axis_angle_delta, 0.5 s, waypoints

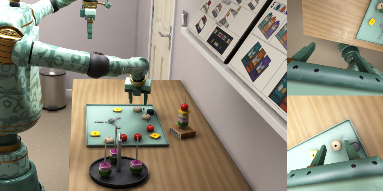R 562 105 56, 10 44 -89, 97 -23 -1, 53. L 348 343 302, 0 0 -100, 0 -100 0, 110. Base. Camera 312 -1795 771, 13 93 -34, 99 -12 5

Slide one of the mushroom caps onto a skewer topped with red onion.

right position: 0.1 0.1 -3.3; rotation: 0.71 -0.71 -0.07 0.5
left position: 0.0 -0.1 0.0
base: 0.0 0.0 0.0
